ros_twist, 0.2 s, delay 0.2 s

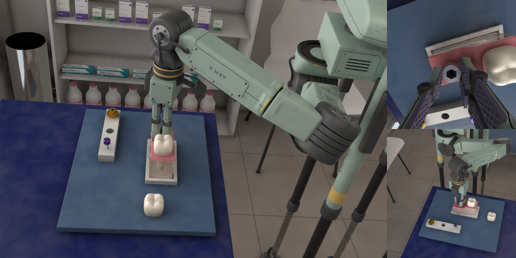R 594 218 102, 0 0 -100, 16 99 0, 24. Camera 524 1002 725, 0 -79 -62, -99 -9 11

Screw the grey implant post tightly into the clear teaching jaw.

twist: {linear: {x: 0.005, y: 0.001, z: -0.001}, angular: {x: 0.00, y: 0.00, z: -0.02}}
gripper: {position: 0.034}
